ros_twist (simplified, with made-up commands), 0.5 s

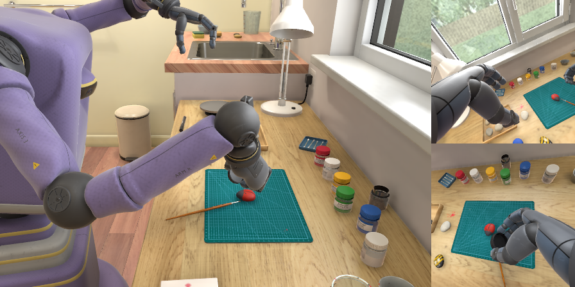R 561 -379 113, -22 76 -62, 75 -28 -60, 31, tips 17 15 105, 26 62 107, 7 62 107. L 534 -58 323, 11 -38 -92, -96 20 -20, 63, tips 17 -1 105, 26 -80 107, 7 -80 107. Camera 364 -975 471, 21 88 -42, 97 -23 1

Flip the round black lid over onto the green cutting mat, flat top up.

right_twist: {linear: {x: 0.001, y: 0.123, z: 0.058}, angular: {x: 0.66, y: 0.23, z: -0.09}}
right_gripper: {position: 0.017}
right_thumb: {thumb_x: 0.000, thumb_y: 0.002, thumb_z: 0.000}
right_index: {index_x: 0.000, index_y: -0.004, index_z: -0.001}
right_middle: {middle_x: 0.000, middle_y: -0.002, middle_z: -0.001}
left_twist: {linear: {x: 0.011, y: -0.028, z: -0.040}, angular: {x: -0.29, y: -0.12, z: -0.19}}
left_gripper: {position: 0.064}
left_thumb: {thumb_x: 0.000, thumb_y: 0.000, thumb_z: 0.000}
left_index: {index_x: 0.000, index_y: 0.000, index_z: 0.000}
left_middle: {middle_x: 0.000, middle_y: 0.000, middle_z: 0.000}
